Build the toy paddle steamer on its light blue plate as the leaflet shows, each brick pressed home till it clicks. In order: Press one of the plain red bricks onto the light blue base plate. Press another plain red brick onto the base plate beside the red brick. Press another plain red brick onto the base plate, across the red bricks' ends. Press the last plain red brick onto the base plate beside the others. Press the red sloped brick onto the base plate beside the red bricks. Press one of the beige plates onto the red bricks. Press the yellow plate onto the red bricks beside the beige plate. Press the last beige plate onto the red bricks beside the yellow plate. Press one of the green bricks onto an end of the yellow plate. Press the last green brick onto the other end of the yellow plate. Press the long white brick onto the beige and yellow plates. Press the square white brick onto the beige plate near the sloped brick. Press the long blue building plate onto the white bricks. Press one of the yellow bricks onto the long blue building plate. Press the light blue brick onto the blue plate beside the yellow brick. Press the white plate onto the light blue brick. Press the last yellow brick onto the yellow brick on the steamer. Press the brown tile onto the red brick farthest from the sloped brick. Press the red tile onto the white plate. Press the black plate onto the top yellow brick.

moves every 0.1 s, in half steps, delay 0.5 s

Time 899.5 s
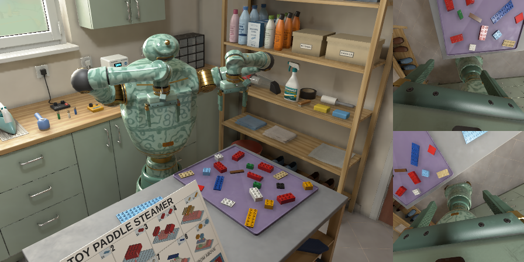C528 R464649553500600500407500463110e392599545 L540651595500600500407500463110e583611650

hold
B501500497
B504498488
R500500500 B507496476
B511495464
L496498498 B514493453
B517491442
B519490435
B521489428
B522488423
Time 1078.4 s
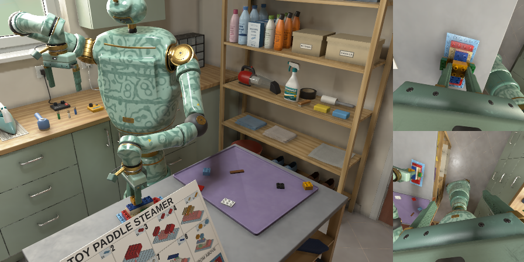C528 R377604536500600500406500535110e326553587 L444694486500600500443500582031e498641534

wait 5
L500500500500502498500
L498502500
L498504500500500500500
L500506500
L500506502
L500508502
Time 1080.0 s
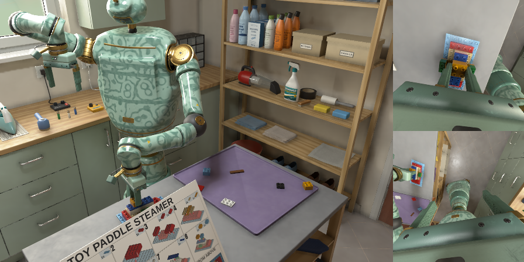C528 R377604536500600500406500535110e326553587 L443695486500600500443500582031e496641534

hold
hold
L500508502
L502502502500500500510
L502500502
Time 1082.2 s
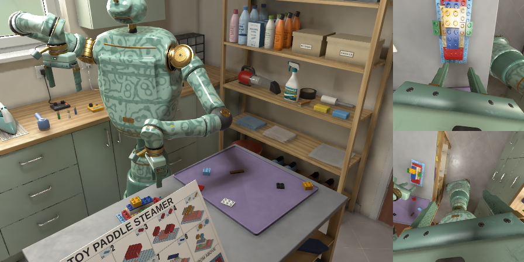C528 R377604536500600500406500535110e326553587 L466687509500600499465501594046e530637547

L589524589500528500500
L587524585500526498500
L579524579500522500500
L561526563502518500500
L540528544502514500500
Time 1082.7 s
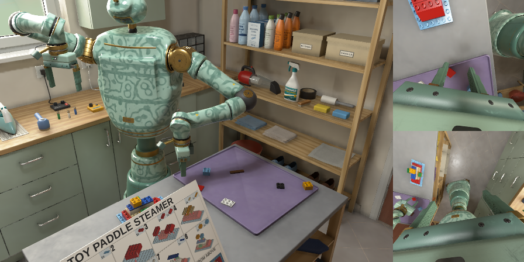C528 R377604536500600500406500535110e326553587 L486691530500600499486501599046e550623561

L520524522502508500500
L508516508
L502508502
L500504500
L498502500
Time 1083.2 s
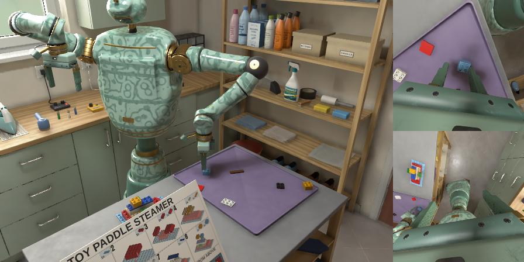C528 R377604536500600500406500535110e326553587 L507698551500600500509500600046e557593561

hold
hold
hold
hold
L498510502500502500500
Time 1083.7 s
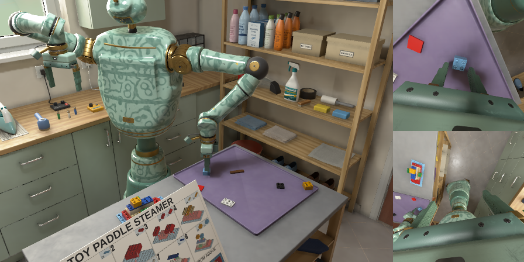C528 R377604536500600500406500535110e326553587 L509702554500600500512500599046e557594562

L498520504
L498524504498502500500
L500522504
L500516502
hold
L500502500
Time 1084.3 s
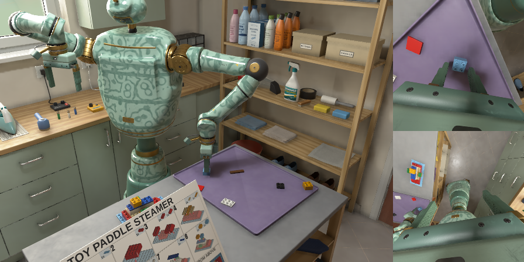C528 R377604536500600500406500535110e326553587 L509704554500600501513499599046e557595562

hold
hold
hold
L498500500500500500475
hold
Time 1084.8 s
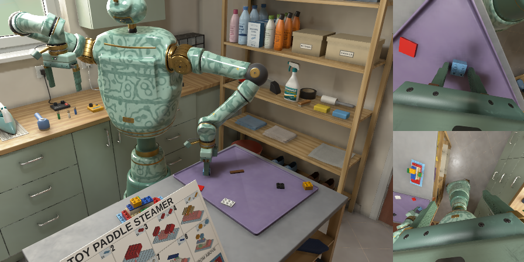C528 R377604536500600500406500535110e326553587 L509708554500600500514500599046e558601564

hold
hold
hold
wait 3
L500498500
L500494500
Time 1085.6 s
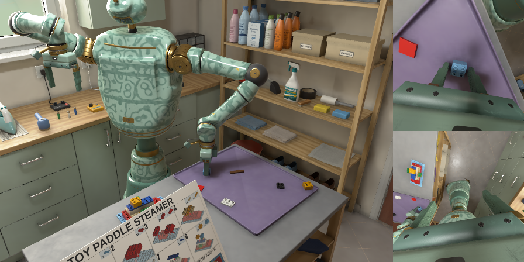C528 R377604536500600500406500535110e326553587 L509708554500600500513500599044e558601565

L500482500
L500466500
L488452486500496500500
L466442462502486500500
L441444439502476500500
L425456421502472500500
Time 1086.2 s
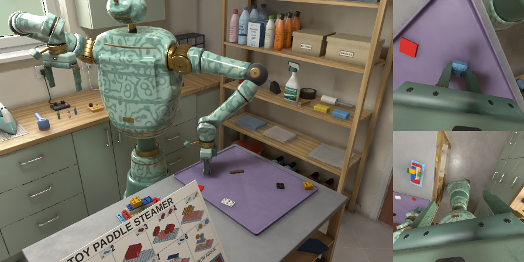C528 R377604536500600500406500535110e326553587 L509707554500600500514500599031e558601564

L415468411500470502500
L413472407500468502500
L413472409500468500500
L411472409500470500500
L411476407500470500500
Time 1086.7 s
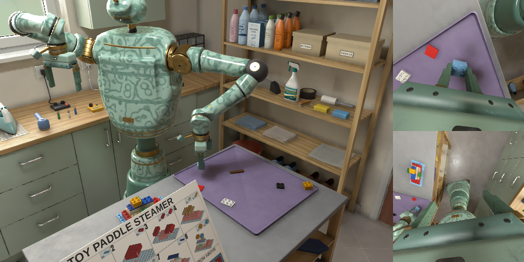C528 R377604536500600500406500535110e326553587 L501694545501600500502500600031e557596562

L411482405500468500500
L413488407498468500500
L413494409498470500500e393532439
L423504419498472500500
L435514433498476500500
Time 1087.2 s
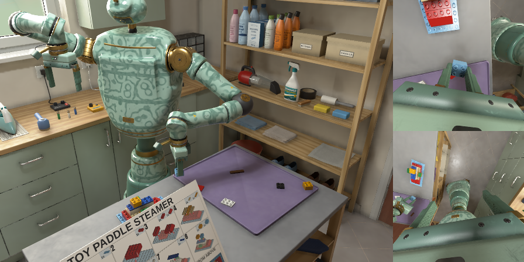C528 R377604536500600500406500535110e326553587 L479687521500600501473499596031e544629557

L460526454498482500500
L482538480
L498538496
L504524502
L502508502
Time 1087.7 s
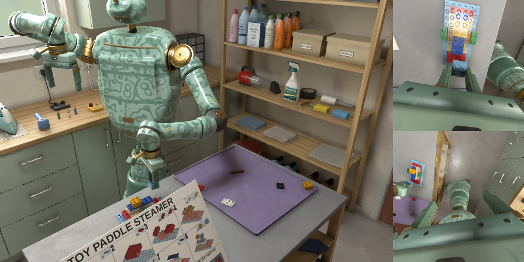C528 R377604536500600500406500535110e326553587 L457686497500600501448499585031e517639539

L502504502
hold
hold
hold
L500502500
